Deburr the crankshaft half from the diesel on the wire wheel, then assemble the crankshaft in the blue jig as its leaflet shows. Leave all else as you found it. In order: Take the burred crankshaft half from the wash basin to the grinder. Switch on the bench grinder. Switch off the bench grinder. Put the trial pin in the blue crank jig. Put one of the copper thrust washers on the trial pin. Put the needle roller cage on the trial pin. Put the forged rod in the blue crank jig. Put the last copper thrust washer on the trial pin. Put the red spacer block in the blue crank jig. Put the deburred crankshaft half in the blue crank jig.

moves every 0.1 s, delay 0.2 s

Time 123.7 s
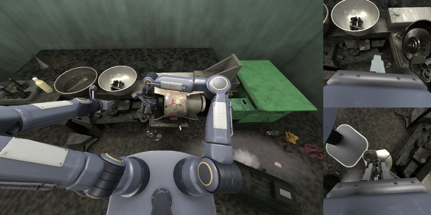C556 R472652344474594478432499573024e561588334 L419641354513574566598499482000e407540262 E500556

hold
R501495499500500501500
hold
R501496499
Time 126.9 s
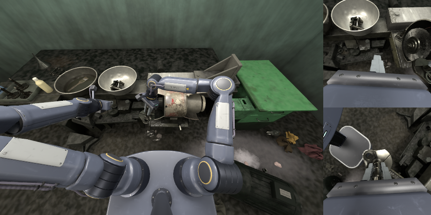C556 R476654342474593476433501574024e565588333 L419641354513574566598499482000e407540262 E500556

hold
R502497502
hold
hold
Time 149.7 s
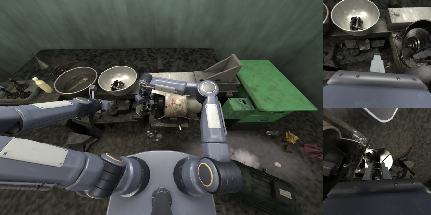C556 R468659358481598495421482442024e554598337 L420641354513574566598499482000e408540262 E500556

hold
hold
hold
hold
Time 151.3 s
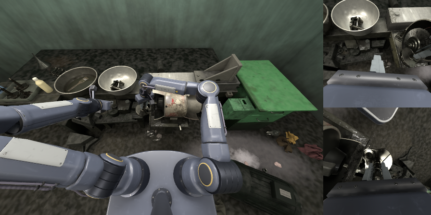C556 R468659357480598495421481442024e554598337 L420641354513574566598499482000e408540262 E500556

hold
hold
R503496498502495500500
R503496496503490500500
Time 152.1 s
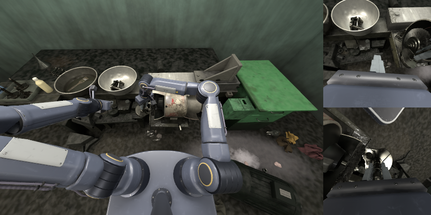C556 R468659356481598496430483430024e555598337 L420641354513574566598499482000e408540262 E500556

R504495494504482499500
R504496494505482499500
R503495495504485499500
R503495496503490499500
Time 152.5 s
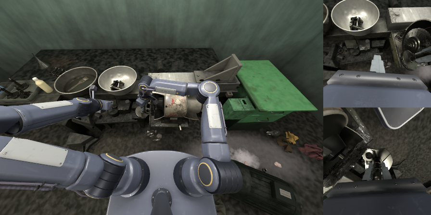C556 R468659354482598496451488414024e555598337 L420641354513574566598499482000e408540262 E500556

R503495498501494499500
hold
hold
hold
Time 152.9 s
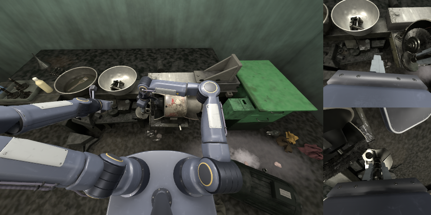C556 R469659353483598497463491407024e555598337 L420641354513574566598499482000e408540262 E500556

hold
hold
hold
hold
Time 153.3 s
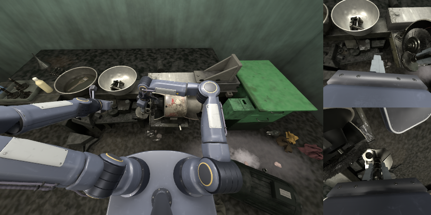C556 R469659353483598497463491407024e555598337 L420641354513574566598499482000e408540262 E500556

hold
hold
hold
hold
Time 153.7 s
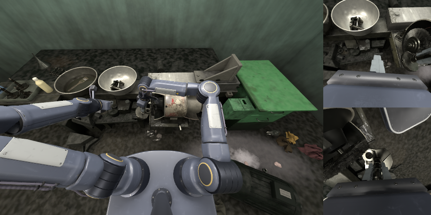C556 R469659353483598497463491407024e555598337 L420641354513574566598499482000e408540262 E500556

hold
hold
hold
hold
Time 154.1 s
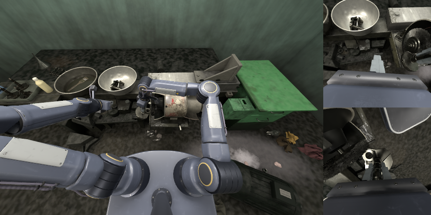C556 R469659353483598497463491407024e555598337 L420641354513574566598499482000e408540262 E500556

hold
hold
hold
hold
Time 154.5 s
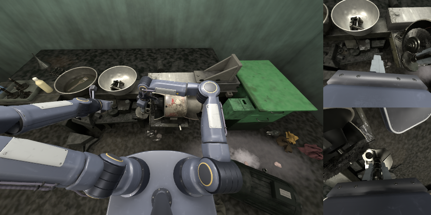C556 R469659353483598497463491407024e555598337 L420641354513574566598499482000e408540262 E500556

hold
hold
hold
hold
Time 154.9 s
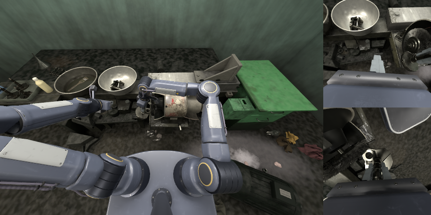C556 R469659353483598497463491407024e555598337 L420641354513574566598499482000e408540262 E500556

R502495499
R501495499
R499495499
R496496498500501500500
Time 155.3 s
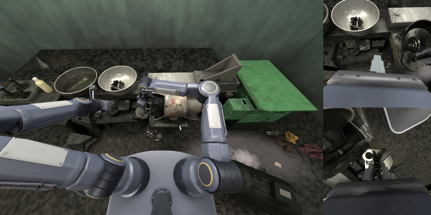C556 R468659353483598497463491407024e555598337 L420641354513574566598499482000e408540262 E500556

R494495492497504497500e486502501
R493493486494507494500e481500500
R495493484492509492500
R500493488492509492500
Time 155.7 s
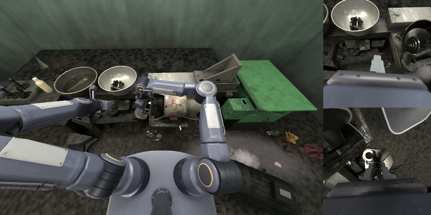C556 R467659351487599495459490409024e552598337 L419641354513574566598499482000e407540262 E500556

R505494494492509492500
R508494497493509493500
R507495499495506495500
hold
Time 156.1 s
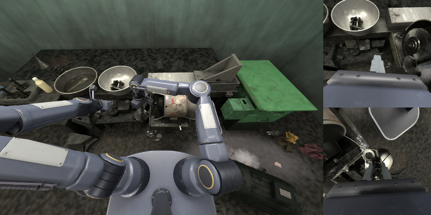C556 R467658347498599484446486417024e544597337 L420641354513574566598499482000e408540262 E500556

R501496499
hold
hold
hold
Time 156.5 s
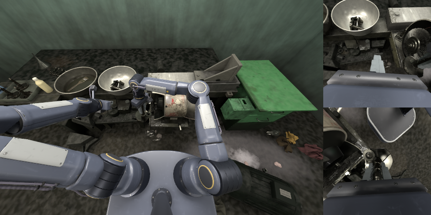C556 R468658347501598482443485419024e543597337 L420641354513574566598499482000e408540262 E500556

hold
hold
hold
hold
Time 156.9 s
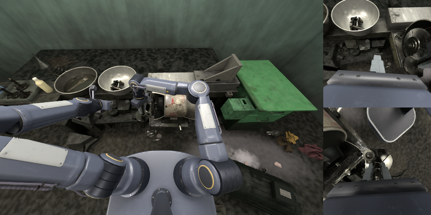C556 R468658347501598482443485419024e543597337 L420641354513574566598499482000e408540262 E500556

hold
hold
hold
hold
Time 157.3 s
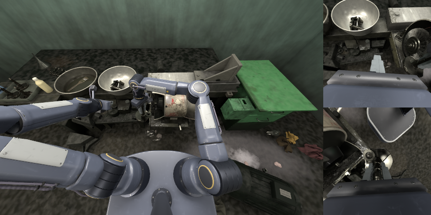C556 R468658347501598482443485419024e543597337 L420641354513574566598499482000e408540262 E500556

hold
hold
hold
hold
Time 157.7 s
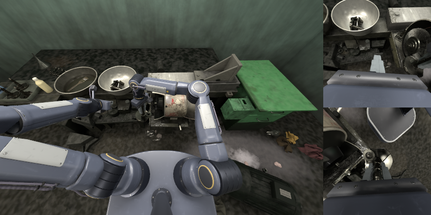C556 R468658347501598482443485419024e543597337 L420641354513574566598499482000e408540262 E500556

hold
hold
hold
R501496500
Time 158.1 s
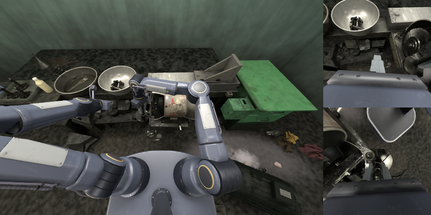C556 R468658347501598482443485419024e543597337 L420641354513574566598499482000e408540262 E500556

R502496501
R503496502
R503496502
R502496501
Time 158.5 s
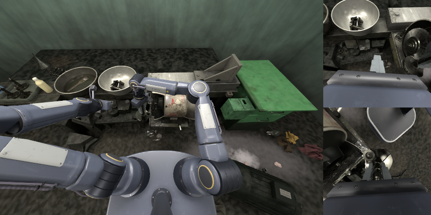C556 R468658347501598482443485419024e543597337 L420641354513574566598499482000e408540262 E500556

hold
R501496500
hold
hold
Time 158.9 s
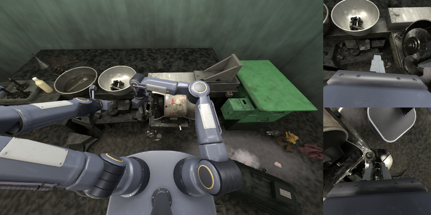C556 R469658348501598482443485419024e543598337 L419641354513574566598499482000e408540262 E500556

hold
hold
hold
R501496500
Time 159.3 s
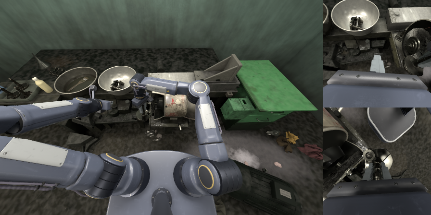C556 R469658348501598482443485419024e543598337 L420641354513574566598499482000e408540262 E500556

hold
hold
hold
hold
